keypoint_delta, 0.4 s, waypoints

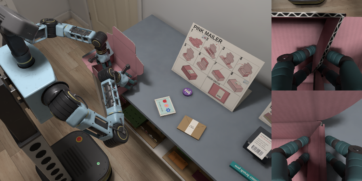R -74 1139 925, 48 76 43, 62 4 -78, 28, tips 18 -22 131, 19 22 131, -19 22 131, -19 -22 131. L -232 1162 1054, -1 100 0, -62 0 78, 0, tips 17 6 130, 19 -8 130, -19 -9 130, -19 6 130. Base. Camera 1981, -3 80 60, 100 4 0

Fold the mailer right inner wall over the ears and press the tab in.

R500504499512502483496498505t500507500i500492500m500493500r500499500 L499501500496499509509499493t501508500i500494500m500493500r500507500 B500500500
